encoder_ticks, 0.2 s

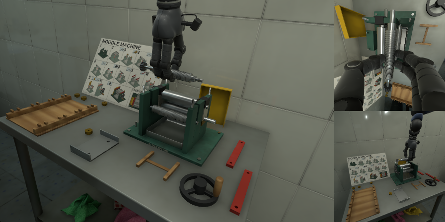R joints 92 69 -109 116 -69 -22 -16, 672 -492 1045, 24 -12 -96, -84 47 -27, 20, tips 0 -21 176, 15 22 178, -15 22 178. Torso joints 920. Camera 60 -483 1193, 91 -1 -42, 3 -100 8
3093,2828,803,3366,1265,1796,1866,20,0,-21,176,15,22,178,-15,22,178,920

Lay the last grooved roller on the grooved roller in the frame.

3053,2828,797,3347,1309,1769,1839,5,0,8,162,15,-4,167,-15,-3,168,920
